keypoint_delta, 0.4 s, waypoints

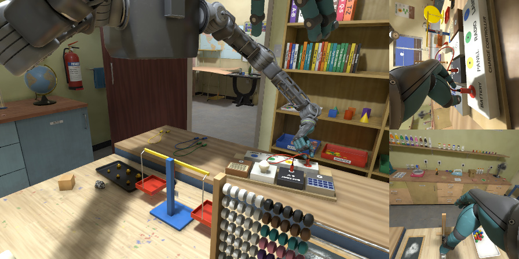R 128 -27 369, 39 89 22, 53 -1 -85, 96, tips 15 -12 123, 21 106 124, 4 106 125, -13 107 122. L 500 445 966, 25 73 -64, 93 0 37, 11, tips 15 -29 124, 15 -65 125, 6 -44 74, -10 -40 66. Base. Camera 539, 1 33 95, 100 -2 0

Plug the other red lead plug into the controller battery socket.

L496500501492500496510500503t500493500i501508500m500500500r500500500 B500500500
